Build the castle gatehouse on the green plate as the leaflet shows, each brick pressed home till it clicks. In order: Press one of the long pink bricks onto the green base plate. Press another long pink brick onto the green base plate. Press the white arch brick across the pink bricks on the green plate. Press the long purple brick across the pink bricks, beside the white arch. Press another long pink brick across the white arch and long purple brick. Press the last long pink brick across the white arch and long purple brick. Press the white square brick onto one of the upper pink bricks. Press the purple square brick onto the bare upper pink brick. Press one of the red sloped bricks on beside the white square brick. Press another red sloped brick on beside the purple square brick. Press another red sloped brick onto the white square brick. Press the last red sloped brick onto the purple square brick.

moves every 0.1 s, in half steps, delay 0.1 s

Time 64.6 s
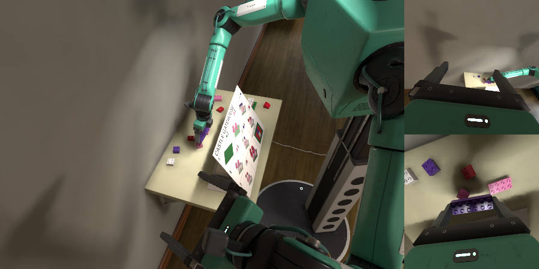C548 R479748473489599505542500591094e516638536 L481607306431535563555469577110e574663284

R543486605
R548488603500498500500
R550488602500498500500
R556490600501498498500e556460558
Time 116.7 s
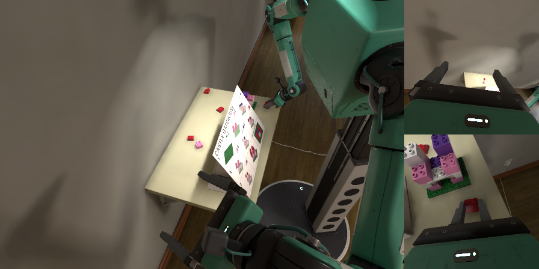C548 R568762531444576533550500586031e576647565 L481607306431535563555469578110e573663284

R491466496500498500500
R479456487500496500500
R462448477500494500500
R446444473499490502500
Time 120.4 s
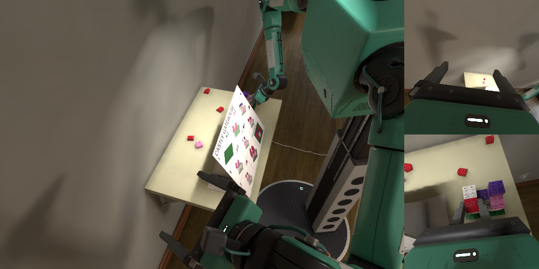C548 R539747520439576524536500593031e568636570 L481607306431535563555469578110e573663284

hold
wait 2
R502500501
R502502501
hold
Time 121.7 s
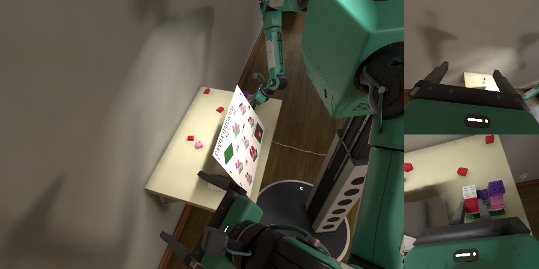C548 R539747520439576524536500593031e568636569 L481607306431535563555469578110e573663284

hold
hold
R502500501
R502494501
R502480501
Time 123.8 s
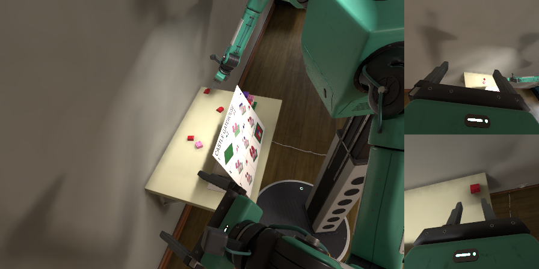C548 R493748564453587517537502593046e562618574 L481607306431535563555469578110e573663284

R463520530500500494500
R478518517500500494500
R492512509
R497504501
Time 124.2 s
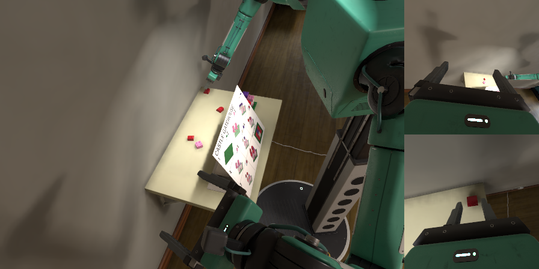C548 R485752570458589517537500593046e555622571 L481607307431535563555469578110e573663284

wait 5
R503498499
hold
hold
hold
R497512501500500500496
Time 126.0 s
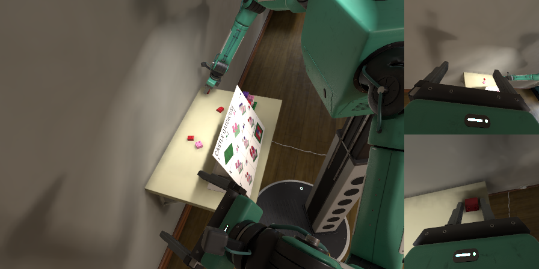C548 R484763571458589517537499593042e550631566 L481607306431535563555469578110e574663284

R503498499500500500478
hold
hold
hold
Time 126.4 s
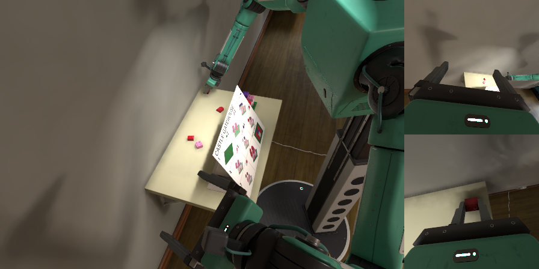C548 R484762571458589517537499593031e550631566 L481607306431535563555469578110e574663284

R503492499
R504482500
R511472500503506499500
R520468500505514498500
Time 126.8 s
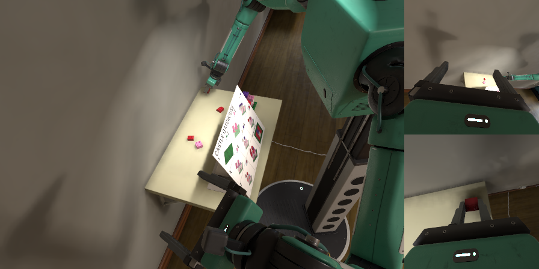C548 R484760571459589518538499593030e551629567 L481607306431535563555469578110e574663284

R532470496505524498500
R547470496507532499500
R552472494508536497500
R554476495506538496500
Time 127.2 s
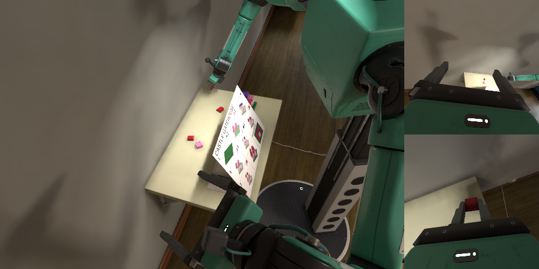C548 R492754570464589529554494584030e554625570 L481607306431535563555469578110e574663284

R551480493506538496500
R550482495506540496500
R548482494503540497500
R546484493503540497500
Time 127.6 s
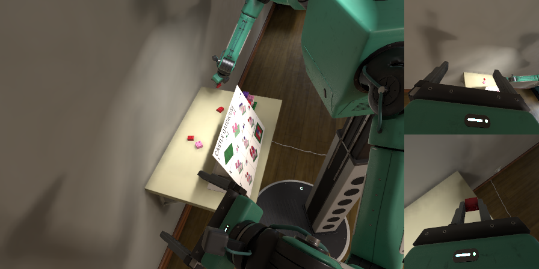C548 R502750569477588541576490565030e557622571 L481607306431535563555469578110e574663284

R544484493503538497500
R544486493502538496500
R544486493502540496500
R544484493502540496500
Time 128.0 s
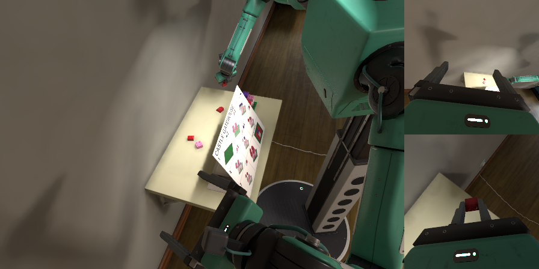C548 R511747568491588547590487541030e558621572 L481607306431535563555469578110e573663284

R543484492501540498500
R543486492501540498500
R543486490501540498500
R544484488501540498500
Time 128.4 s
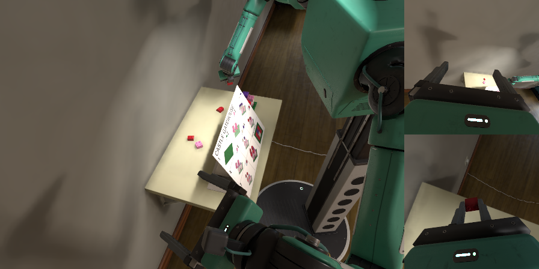C548 R521744566509587548598485509030e560620573 L481607306431535563555469578110e573663284

R542484487501540498500e501490503
R540486489500540500500e501490503
R538486488500538500500e505490504
R540484489500538500500
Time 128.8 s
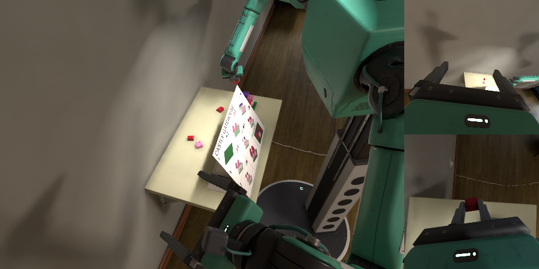C548 R528741564521587545598485484030e560619573 L481607306431535563555469578110e574663284

R539482486500540500500
R539482484499540502500
R537482483499540502500
R536482482499540502500
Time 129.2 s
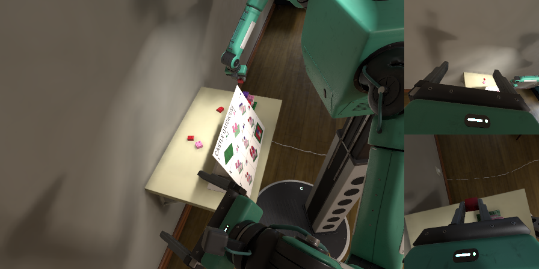C548 R536738561532587537589486457030e563616575 L481607306431535563555469578110e573663284

R534482482502540501500
R533480479502540501500
R527480477501540503500
R524480475501538503500
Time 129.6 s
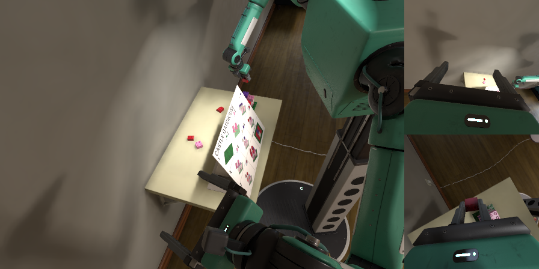C548 R542734557541587527573487433030e566613576 L481607306431535563555469578110e573663284

R519482471501538503500
R515482469503540503500
R510484465503540503500
R507488464504538502500
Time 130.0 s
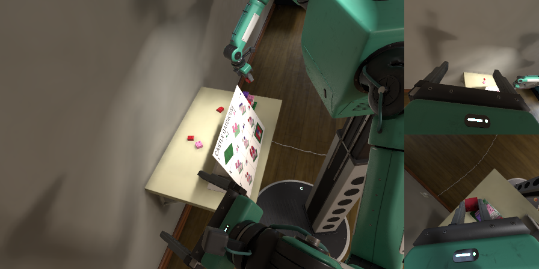C548 R546730550545588515548491413030e569610577 L481607306431535563555469578110e573663284

R505494463504538502500
R505502463504540502500
R505508463504540502500
R504512465504538502500
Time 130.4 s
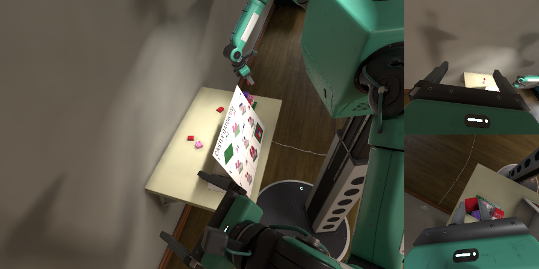C548 R547730543547588506525494403030e569610577 L481607306431535563555469578110e573663284

R506518470504538502500
R508522475504540502500
R509524480506540502500
R504524484506540502500
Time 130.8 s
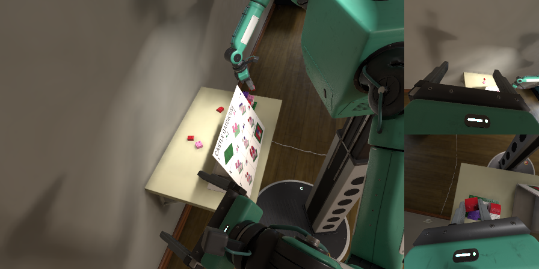C548 R548734537546589495496497400030e568613576 L481607306431535563555469578110e573663284

R503522488504538500500
R503520493503534499500
R502518496502528501500e493506497
R503520497502518501500e489508495
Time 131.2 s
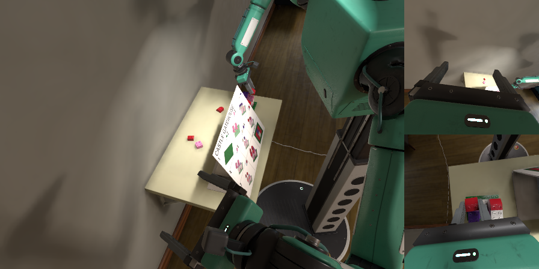C548 R548739535544589486470500405030e568615576 L481607306431535563555469578110e573663284

R501520498502510501500
R503518499500504500500
R502510501
hold
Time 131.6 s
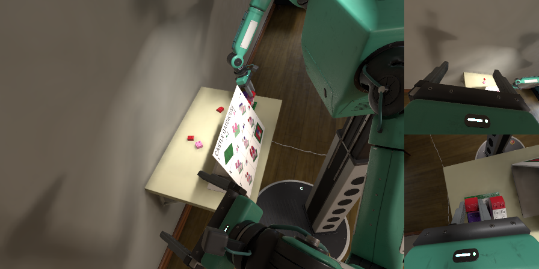C548 R548743534543589484464501407030e566617575 L481607306431535563555469578110e574662284

hold
hold
R498498499504500510500
R496498500509500519500
R497500501506500516500
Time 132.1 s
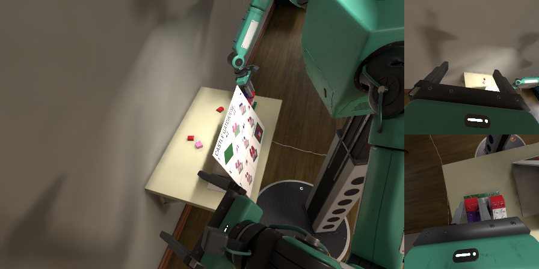C548 R547743534539591486464501407030e566616575 L481607306431535563555469578110e574662284

R498502499
R498506499
R500508500
R500504500
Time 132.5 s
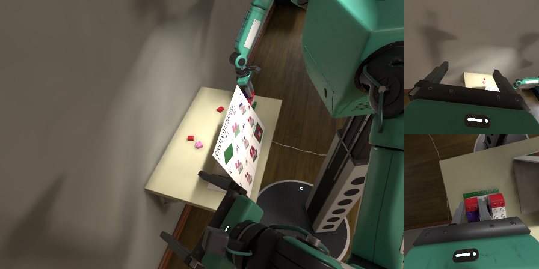C548 R547744534534593487464501407030e567615576 L481607306431535563555469578110e574662284

R501500498
R502498501
R502500505
R500500504
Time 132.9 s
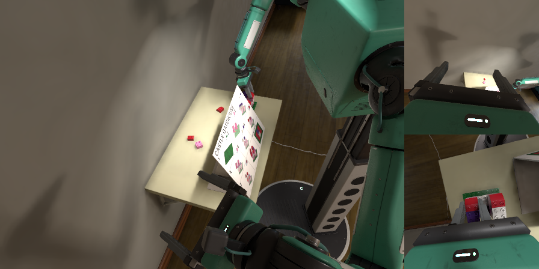C548 R546745535534593487464501407030e567616576 L481607306431535563555469578110e574662284

R498502499
R499510497502500501500
R501518498
R503518499501500503500
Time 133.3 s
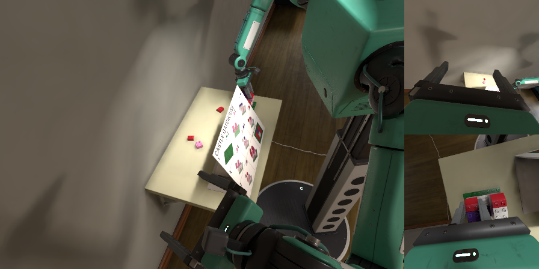C548 R546746535534593488464501407030e566617575 L481607306431535563555469578110e574662284

R503518499
R503518499
hold
R505504498
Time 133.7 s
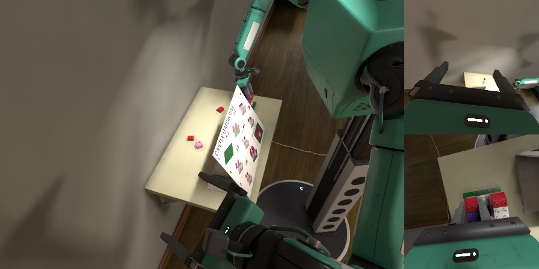C548 R546747535534593488464501407031e566618575 L481607306431535563555469577110e574662284

R508492497498500499500
R507490499
hold
hold
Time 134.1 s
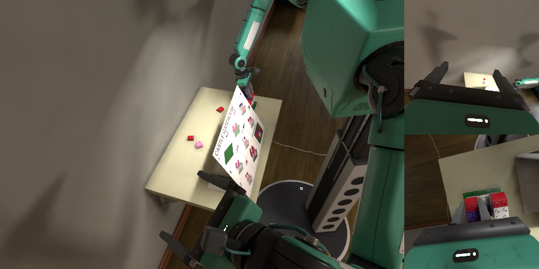C548 R546746535534593488464501407030e567617575 L481607307431535563555469578110e574663284

hold
hold
R500500500
R500502500
hold
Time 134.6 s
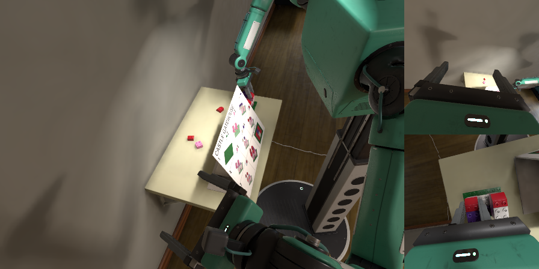C548 R546746535534593488464501407030e567617575 L481607306431535563555469578110e574662284

hold
R503498499
hold
R503498499500500500516
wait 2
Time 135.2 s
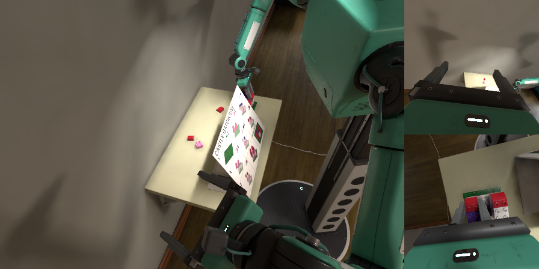C548 R546746535535593488464501407033e566617575 L481607306431535563555469578110e574662284

hold
R502496501
R502486501
R501474498
R501468498498494499500
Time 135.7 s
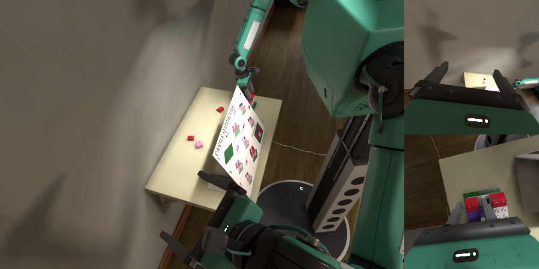C548 R546745535535593488464501407046e567616575 L481607306431535563555469578110e574662284

R498466499499486497500
R489466495499476493500
R475468492498470490500
R463474489497466488500
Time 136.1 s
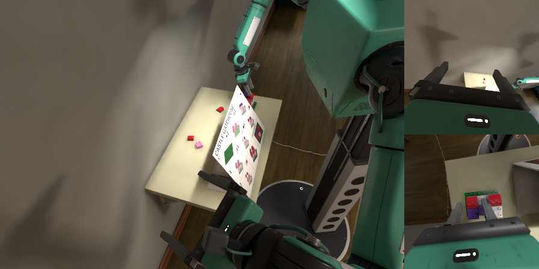C548 R545738534538592490473501404046e568613576 L481607306431535563555469578110e574662284

R456480490498466488500
R450486490499466487500
R446490494501466487500
R444498498500466489500e442532473
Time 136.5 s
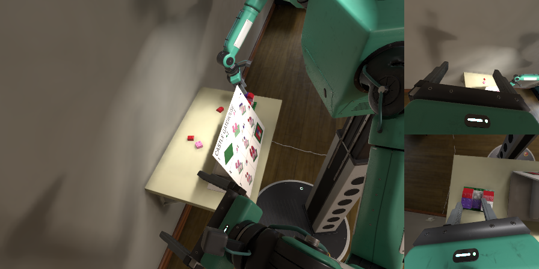C548 R536734532547588499497501400046e561618574 L481607306431535563555469578110e574662284

R442504497500464489500
R442510497503464488500
R443516496505466489500
R444522494505466489500
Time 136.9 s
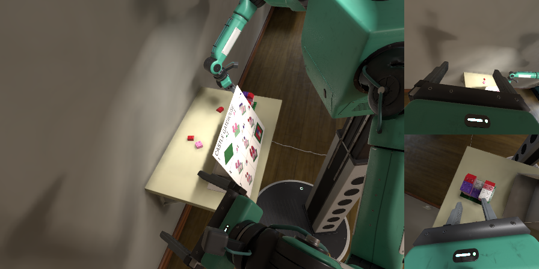C548 R523735532553584513523500403046e549626567 L481607306431535563555469578110e573663284

R445526492505466489500
R448532489505466489500
R453536489506466492500
R458538491506466492500
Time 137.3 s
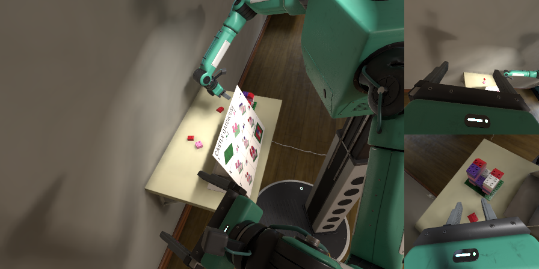C548 R510742530555578531549500413046e534637554 L481607306431535563555469578110e574663284

R465540492506468492500
R474538494505472493500
R484534497506476496500
R493526501505484498500
